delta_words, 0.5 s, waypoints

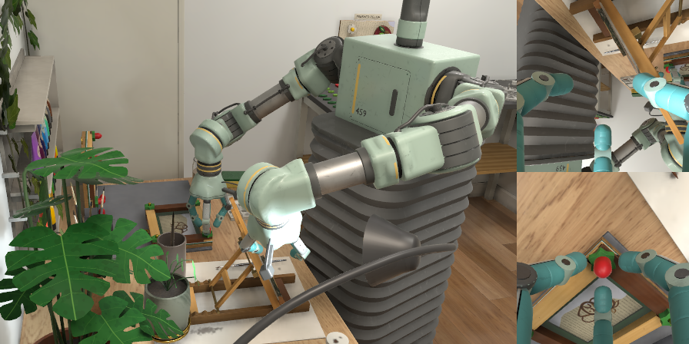R -88 696 1177, 0 100 0, -86 0 -51, 34, tips 0 -25 146, 22 12 147, -21 12 147. L 70 528 850, 13 75 65, -91 36 -22, 61, tips 0 39 147, 33 -19 146, -33 -19 146. Base. Camera 763, 3 42 91, 100 -6 0

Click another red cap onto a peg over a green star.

R left 73 up 19 away 57 tipnear 2 cw 4 tipleft 5 open 1t500500500i500500500m499500500 L right 0 open 1t500500500i500500500m500499500 B500500500
